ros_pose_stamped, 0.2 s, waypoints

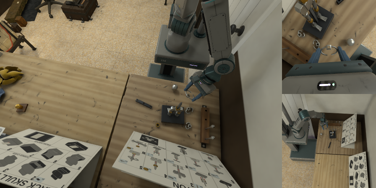R 429 102 900, 21 -26 -94, -77 -64 0, 58. Base. Camera 760 -78 1526, -40 -11 -91, -21 98 -2
pose: {position: {x: 0.4289, y: 0.1020, z: 0.9004}, orientation: {x: 0.893, y: -0.416, z: 0.154, w: 0.073}}
gripper: {position: 0.0584}
base: {forward: 0.0000, left: 0.0000, turn_left: 0.000}

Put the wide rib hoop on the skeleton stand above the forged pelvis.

pose: {position: {x: 0.4780, y: 0.0673, z: 0.9734}, orientation: {x: 0.963, y: -0.206, z: 0.168, w: 0.038}}
gripper: {position: 0.0484}
base: {forward: -0.0005, left: 0.0000, turn_left: 0.000}
